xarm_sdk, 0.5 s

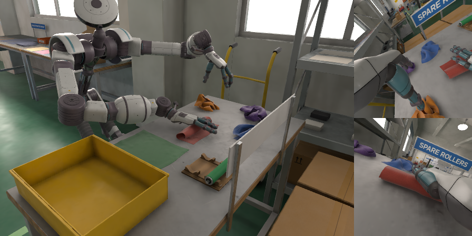R 875 31 813, 46 21 -87, 89 -5 46, 35, tips 71 128 92, 38 177 119, 6 188 128. L 823 263 1042, -1 0 -100, -100 -7 1, 119, tips 22 14 152, 30 -130 154, 6 -130 154. Base. Camera 1516 -961 1465, -56 71 -42, 78 62 1
right.set_servo_cartesian([875.5, 30.8, 813.5, 152.2, -11.8, 93.1])
right.set_gripper_position(248)
right.move_thumb(70.7, 127.7, 92.3)
right.move_index(37.5, 177.2, 119.3)
right.move_middle(6.4, 188.4, 127.8)
left.set_servo_cartesian([823.0, 263.0, 1042.2, 179.7, -0.1, -85.8])
left.set_gripper_position(850)
left.move_thumb(21.6, 13.5, 151.9)
left.move_index(29.9, -129.7, 153.6)
left.move_middle(5.8, -130.2, 154.5)
base.move(0.0, 0.0, 0.0)

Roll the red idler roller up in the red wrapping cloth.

right.set_servo_cartesian([902.9, 32.8, 815.2, 152.0, -11.7, 93.1])
right.set_gripper_position(238)
right.move_thumb(67.7, 129.6, 91.3)
right.move_index(37.6, 177.4, 119.1)
right.move_middle(6.4, 192.0, 123.0)
left.set_servo_cartesian([823.2, 263.1, 1042.0, 179.7, -0.1, -85.8])
base.move(-0.2, -0.1, 0.0)
